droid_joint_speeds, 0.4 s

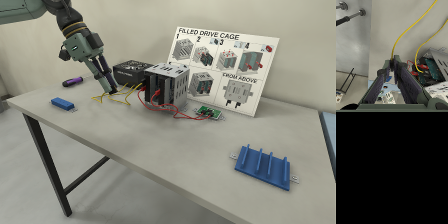R joints -84 107 70 116 -136 -80 40, 605 27 145, 4 -49 -87, 98 21 -7, 8. Torso joints 571. Base. Camera 202 -330 368, 80 32 -51, 40 -92 4

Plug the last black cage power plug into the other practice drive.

[0.56, 0.13, -0.13, 0.04, 0.61, -0.19, -2.20, 0.94, -0.001, 0.000, 0.000, 0.000]
